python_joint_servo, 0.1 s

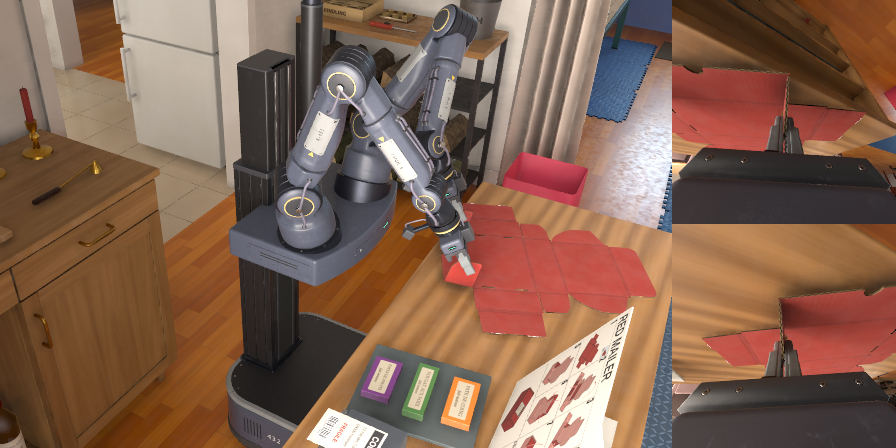R joints -33 27 -25 123 1 7 -17, 464 -103 60, 45 22 -87, -42 91 1, 3. L joints -13 30 28 133 -80 57 126, 369 101 59, 45 21 -87, -42 91 1, 3. Torso joints 491. Base. Camera 783 -1352 990, -39 74 -55, 87 49 3
right.servo_j([-0.583, 0.480, -0.435, 2.139, 0.012, 0.125, -0.290])
right.gripper.move(0.003)
left.servo_j([-0.232, 0.531, 0.486, 2.313, -1.392, 0.993, 2.202])
left.gripper.move(0.003)
torso.move(0.491)
base.move(0.000, 0.000, 0.000)

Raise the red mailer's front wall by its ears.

right.servo_j([-0.776, 0.535, -0.642, 2.024, -0.001, 0.455, -0.081])
left.servo_j([-0.034, 0.507, 0.557, 2.164, -1.117, 0.894, 1.651])
